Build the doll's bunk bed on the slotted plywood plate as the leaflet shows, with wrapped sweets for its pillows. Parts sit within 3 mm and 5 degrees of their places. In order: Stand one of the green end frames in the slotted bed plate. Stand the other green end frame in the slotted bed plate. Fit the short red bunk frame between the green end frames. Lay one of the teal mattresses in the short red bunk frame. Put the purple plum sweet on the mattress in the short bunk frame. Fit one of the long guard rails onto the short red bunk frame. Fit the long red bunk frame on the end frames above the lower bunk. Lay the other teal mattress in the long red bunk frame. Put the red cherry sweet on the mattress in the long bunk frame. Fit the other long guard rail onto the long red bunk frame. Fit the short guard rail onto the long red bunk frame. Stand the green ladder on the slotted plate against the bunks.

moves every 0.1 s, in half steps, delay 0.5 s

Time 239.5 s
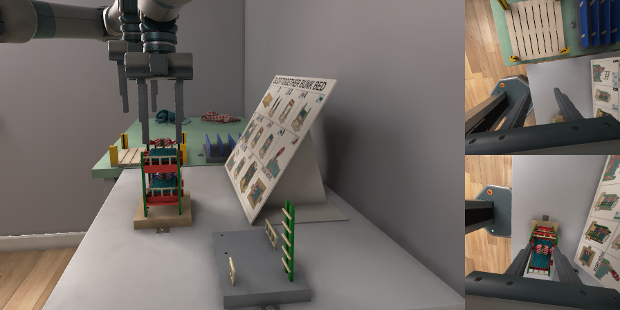C513 R469535432502599483599500513054e483464360 L444525489500600500599500513060e402462562

hold
hold
hold
R499496496
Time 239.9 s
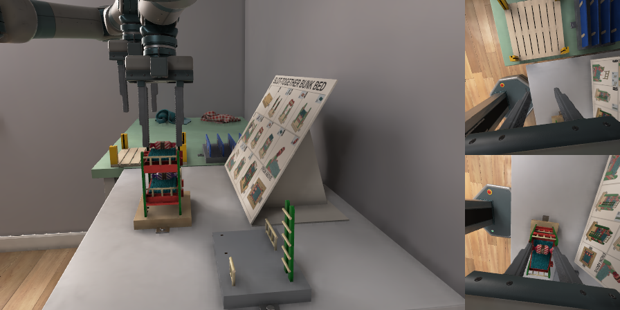C513 R469536432502599483599501513054e483465360 L444525489500600500599500513060e403462562

R499480496
R499462496
R503440493
R509430486503500500500
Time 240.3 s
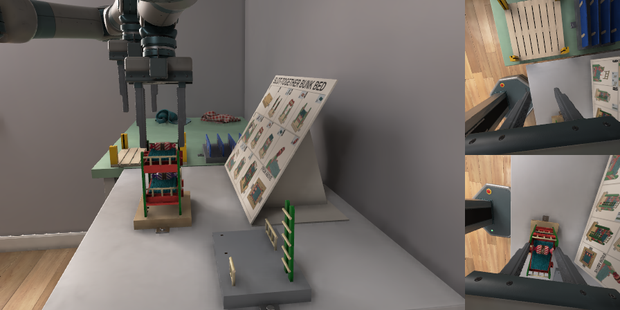C513 R469536432502598482599500513064e483465360 L444525489500600500599500513060e403462562

R525436472
R539454455506500501497
R559484435506500501500
R575508419508500501497
R587526408508500501500
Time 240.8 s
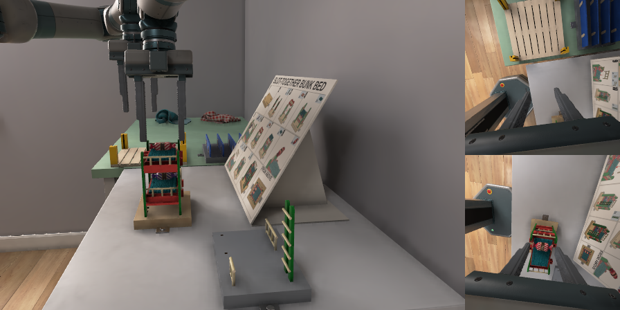C513 R469530431502598482599500513064e483460359 L444525489500600500599500513060e403462562

R592532399508500501497
R594534398508500501500
R596536397510500500497
R596536397510500500500
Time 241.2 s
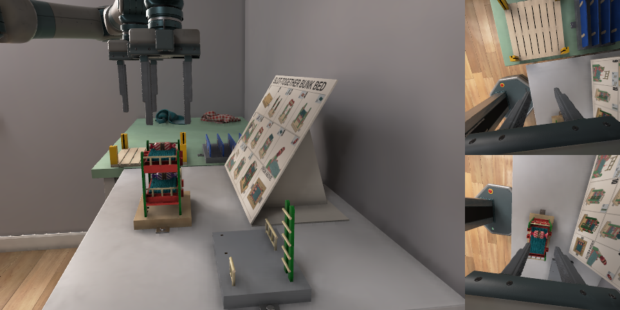C513 R476524424502599485599500513058e484459347 L444525489500600500599500513060e403462562

R596536397510500500497
R596536397507500500500e480522414
R594536401509500499497
R585542409507500500500
